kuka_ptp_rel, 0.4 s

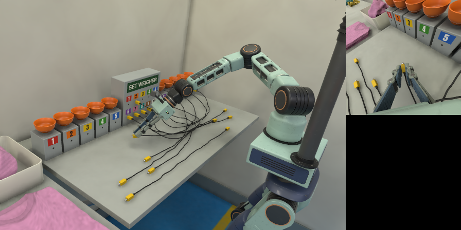R joints 45 77 67 111 -89 19 6, 580 207 888, 35 61 -71, 86 -51 -1, 13. Torso joints 391. Camera -142 1078 1518, 49 -76 -42, -81 -58 11

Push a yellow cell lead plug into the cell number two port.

PTP_REL {A1 -7.84, A2 4.12, A3 6.09, A4 1.00, A5 -30.84, A6 15.84, A7 41.79}
GRIP(0.0)
SET_torso({t1 -1.2})
